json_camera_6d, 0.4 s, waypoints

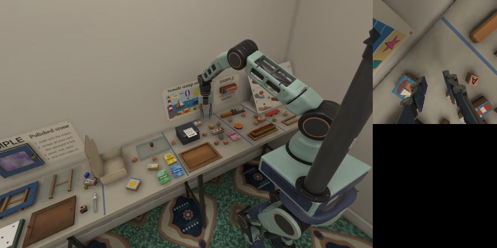R 140 -57 1188, 11 75 65, 99 -3 -13, 38. Base. Camera 1519, -11 -81 -58
{"arm": {"position": [0.140, -0.057, 1.188], "rotation": [0.081, -0.659, 0.748, 0.991, -0.029, -0.133], "gripper": 0.038}, "base": [0.000, 0.000, 0.000]}

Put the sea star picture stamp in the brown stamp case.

{"arm": {"position": [0.148, -0.050, 1.159], "rotation": [0.644, -0.530, 0.551, 0.754, 0.320, -0.573], "gripper": 0.038}, "base": [0.000, 0.000, 0.000]}
